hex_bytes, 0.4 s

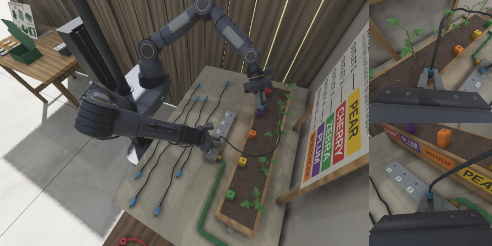R 83 715 387, 68 70 20, 29 0 -96, 13. L 295 624 514, 20 71 -68, -96 0 -28, 13. Base. Camera 769, -8 81 57, 99 10 0

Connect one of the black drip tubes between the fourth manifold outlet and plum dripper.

800800800800800800C6C800800800800800800C69800800800
